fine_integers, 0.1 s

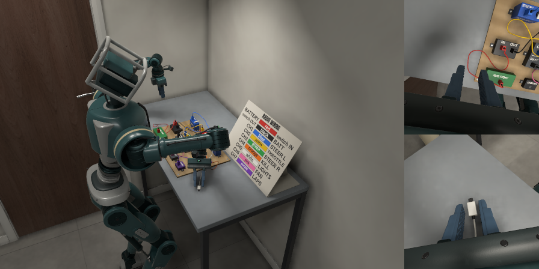R 312 -207 23, -33 -62 -71, -88 47 0, 25. L 358 388 203, 8 0 -100, 0 -100 0, 25. Base. Camera -169 -1259 1109, 35 74 -57, 90 -43 -1
31208,-20707,2306,12511,-20808,5097,2471,35818,38840,20284,-31377,-56,-1303,2468,0,0,0

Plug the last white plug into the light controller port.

31207,-20708,1707,12527,-20819,5089,2471,35806,38848,20256,-31381,-57,-1309,2468,-6,-4,0
